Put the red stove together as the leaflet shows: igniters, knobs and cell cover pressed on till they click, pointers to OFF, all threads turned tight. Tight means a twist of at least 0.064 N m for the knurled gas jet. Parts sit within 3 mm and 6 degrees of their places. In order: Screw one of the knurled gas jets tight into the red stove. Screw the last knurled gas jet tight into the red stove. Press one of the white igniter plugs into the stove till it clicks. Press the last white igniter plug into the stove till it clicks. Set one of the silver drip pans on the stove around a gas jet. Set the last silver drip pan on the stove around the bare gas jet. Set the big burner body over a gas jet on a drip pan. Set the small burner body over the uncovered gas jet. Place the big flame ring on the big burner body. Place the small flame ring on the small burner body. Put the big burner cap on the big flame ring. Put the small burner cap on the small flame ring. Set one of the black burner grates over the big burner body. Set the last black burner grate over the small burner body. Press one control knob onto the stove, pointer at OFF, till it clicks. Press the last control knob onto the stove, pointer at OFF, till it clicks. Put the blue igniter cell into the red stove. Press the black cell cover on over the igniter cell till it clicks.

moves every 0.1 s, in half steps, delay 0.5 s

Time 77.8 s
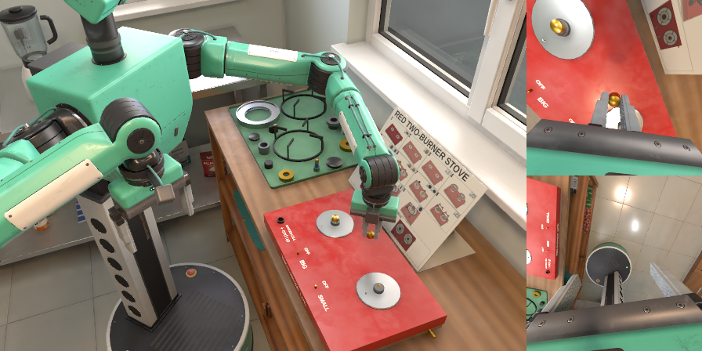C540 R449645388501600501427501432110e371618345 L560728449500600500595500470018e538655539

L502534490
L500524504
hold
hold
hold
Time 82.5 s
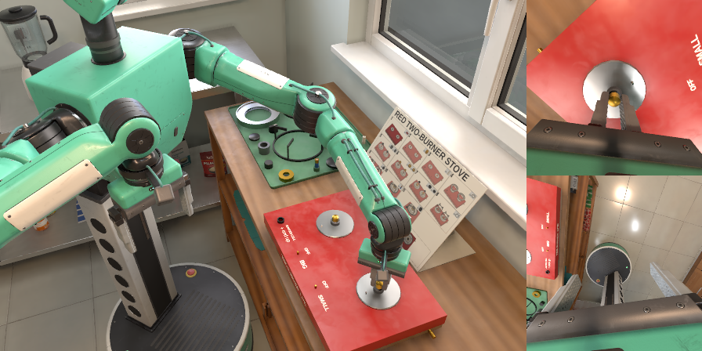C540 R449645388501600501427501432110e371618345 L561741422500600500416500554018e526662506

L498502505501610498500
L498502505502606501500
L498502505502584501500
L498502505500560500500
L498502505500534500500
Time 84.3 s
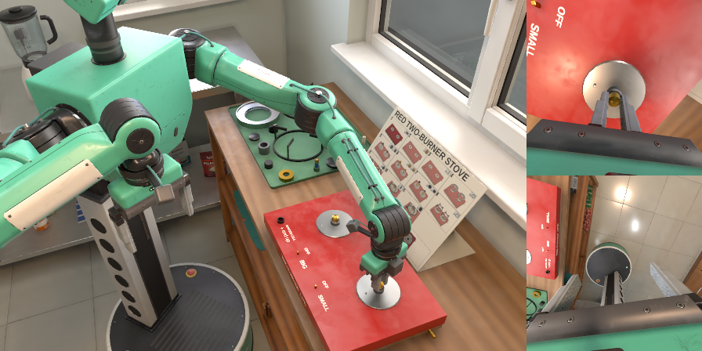C540 R449645388501600501427501432110e371618345 L560741422500600500581500559026e526662507

L498500504500402500500
L498498504500398500500e495500491
L498498504500396500500
L499498502498398499500
L499498502498398499500
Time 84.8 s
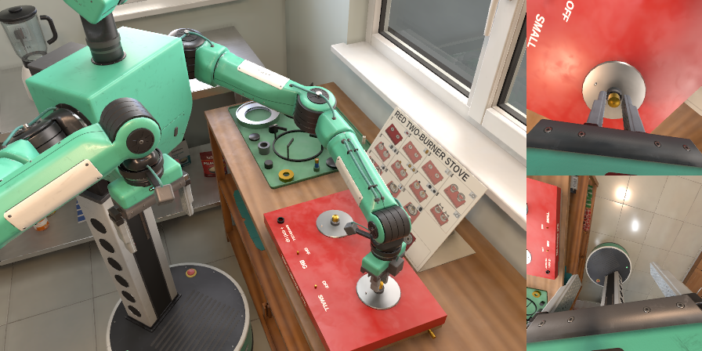C540 R449645388501600501427501432110e371618345 L560742422500600500568500573025e526662507

L498498504500398500500e494502489
L498498504500396500500
L498498504500398500500
L498498504500398500500e494500493
L498498504500396500500
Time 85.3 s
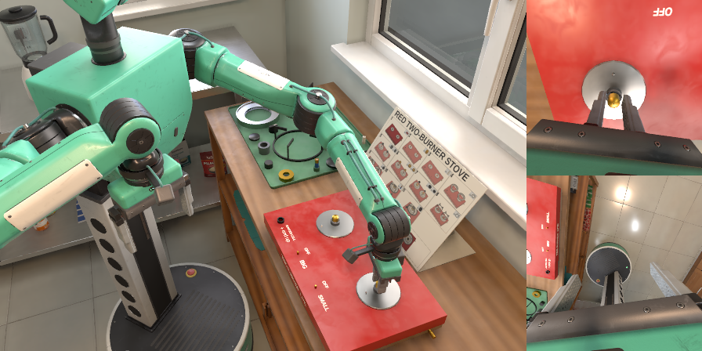C540 R449645388501600501427501432110e371618345 L560742422500600500478500598025e526663507

L499496502498396499500
L499498502498398499500
L498498504500398500500e493502490
L498498504500398500500
L498496504498396499500
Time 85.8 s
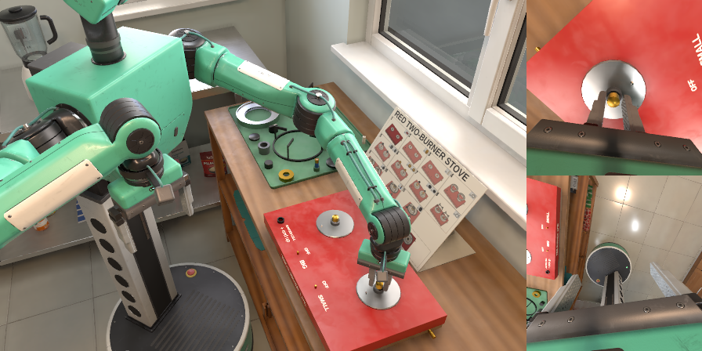C540 R449645388501600501427501432110e371618345 L560742422500600500407500536025e526663506

L498500504497396501500e496504494
L500498504499398502500
L498496504500398500500
L498498504498398499500
L498498504498398499500e498500495
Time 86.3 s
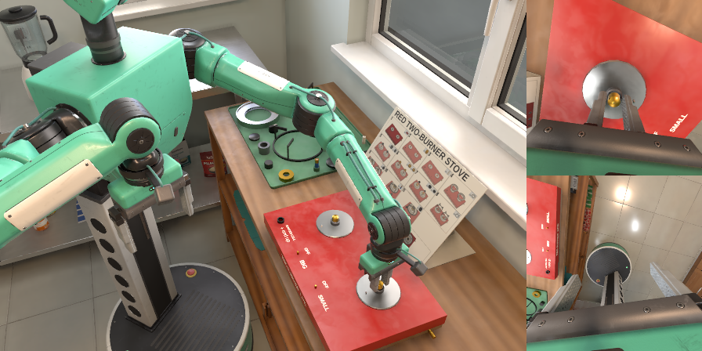C540 R449645388501600501427501432110e371617345 L560742422501600500418501442025e525664506

L500498504500398500500
L499496502500398500500
L498498504498398499500
L498498504498396499500e497504497
L498498504500398500500
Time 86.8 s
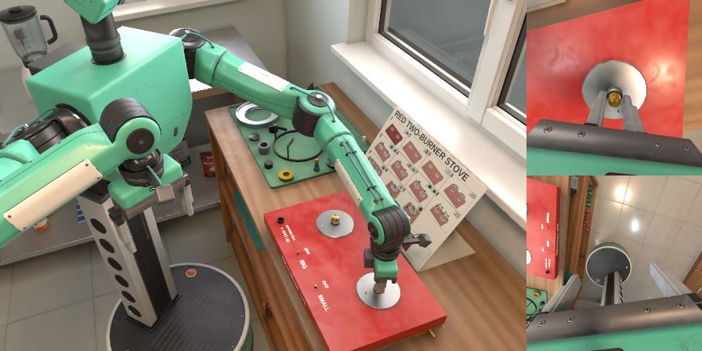C540 R449645388501600501427501432110e371617345 L560742422500600500503500400025e525665507

L498496504500398500500
L498498504498414499500
L498498504498436499500e497500497
L498498504500464500500
hold
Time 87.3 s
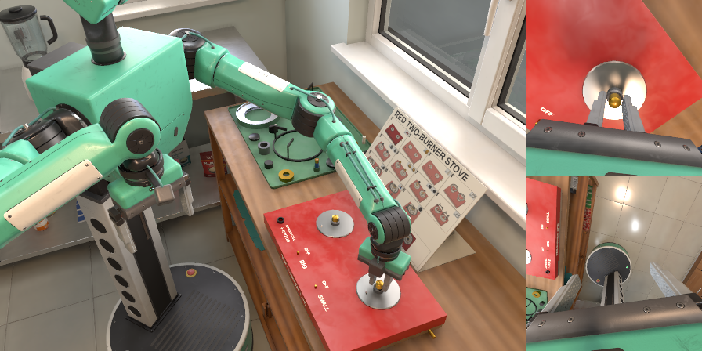C540 R449645388501600501427501432110e371618345 L561742422500600500585500447025e525666507

L497498503500498500500
L498498504500500500475
hold
hold
hold
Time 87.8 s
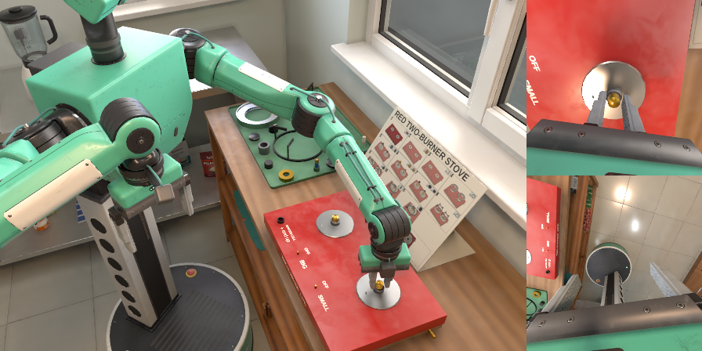C540 R449645388501600501427501432110e371617345 L561742422500600500600500504025e525666507

L498498504500504500500
L498498504500536500500
L498498504500576500500
L498498504500596500500
L498498504500600500500e498494490
L497498503500602500500
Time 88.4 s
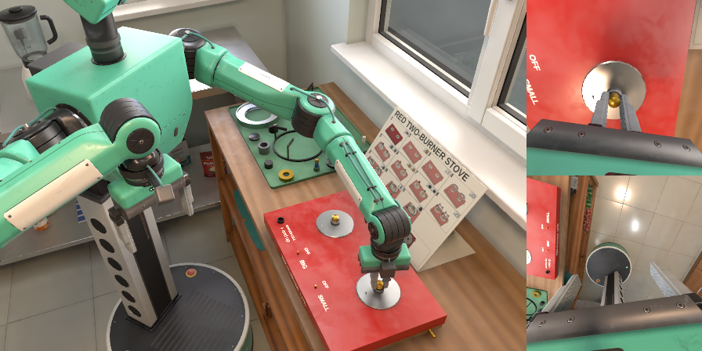C540 R449645388501600501427501432110e371618345 L561742422500600500600500504018e525666507

L497498503502604501500
L497498503502602501500
L497498503502602501500e494496489
L497498503502604501500
L496498505502602501500
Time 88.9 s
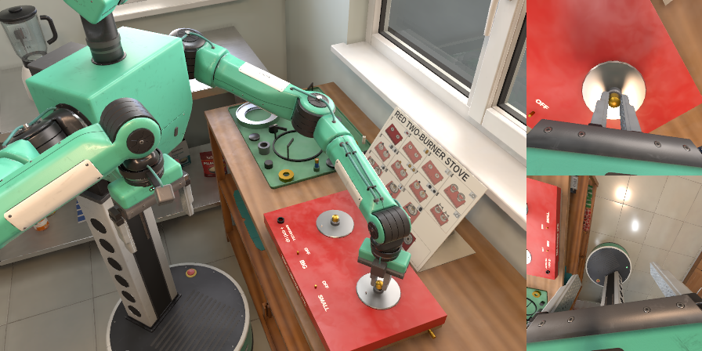C540 R449645388501600501427501432110e371617345 L561742422501600500580499441018e525665507

L496498505502602501500e495498491
L496498505502602501500
L496498505502602501500
L496498505502602501500e493498486
L496498505500602500500
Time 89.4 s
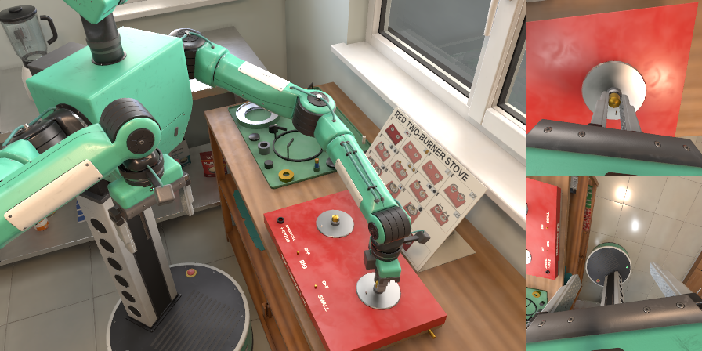C540 R449645388501600501427501432110e371618345 L561742422500600500495500400018e525665507

L496498505500602500500
L498498505503602499500e494498489
L498498505503602499500
L498498505500602500500
L498498505500604500500e497500492
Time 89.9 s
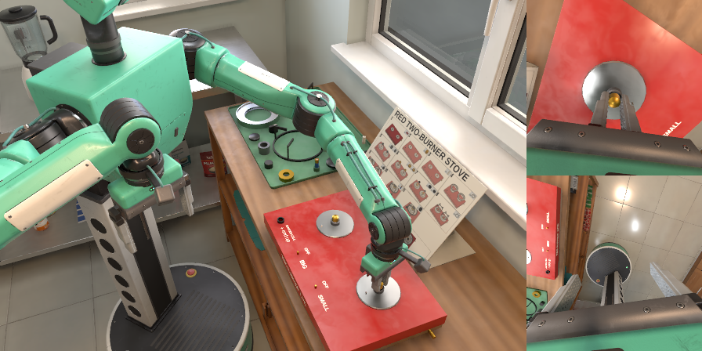C540 R449645388501600501427501432110e371618345 L561742422500600500414500448018e526664506

L498498505500602500500
L498498505500602500500
L498498505501602498500e497500492
L498498505501602498500
L498498505502602501500
